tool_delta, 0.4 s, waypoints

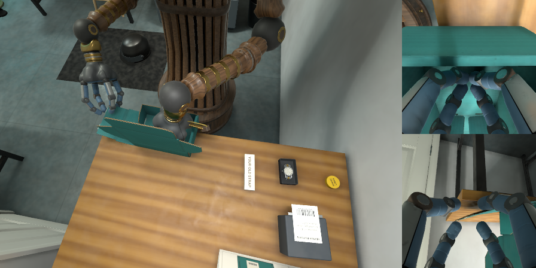R -405 689 406, 8 67 -74, 76 -52 -39, 45, tips 0 -32 179, 34 0 179, 0 32 179, -32 0 179. L -138 710 294, -20 98 3, 52 13 -84, 10, tips 0 13 177, 13 0 177, 0 -16 179, -17 0 179. Base. Camera 1531, -3 92 39, 100 4 0

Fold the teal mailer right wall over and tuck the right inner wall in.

R485530490481519476501t500500500i499500500m500500500r500500500 L502499516502500500522t500522510i521508508m500499500r500500500 B500500500
